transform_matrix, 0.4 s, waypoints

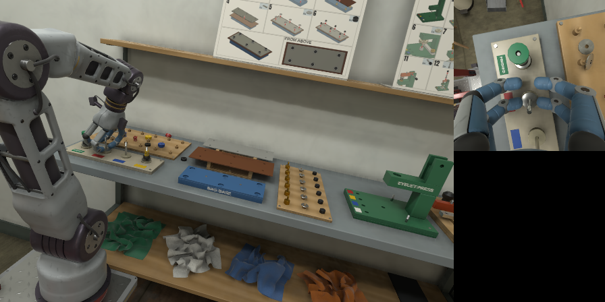R 546 98 15, 5 35 -94, 99 -16 -1, 16, tips 18 -17 129, 18 15 128, -18 19 130, -18 -19 130. Base. Camera -172 -417 379, 92 14 -36, 21 -97 15
matrix: 0.152 0.987 0.048 0.546 0.925 -0.159 0.346 0.098 0.349 -0.008 -0.937 0.015; gripper: 0.016; thumb: 0.018 -0.017 0.129; index: 0.018 0.015 0.128; middle: -0.018 0.019 0.130; ring: -0.018 -0.019 0.130
base: 0.000 0.000 0.000

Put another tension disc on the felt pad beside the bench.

matrix: 0.105 0.994 0.025 0.543 0.929 -0.107 0.355 0.099 0.355 -0.014 -0.935 0.030; gripper: 0.029; thumb: 0.018 -0.022 0.130; index: 0.018 0.023 0.130; middle: -0.018 0.023 0.131; ring: -0.018 -0.023 0.130
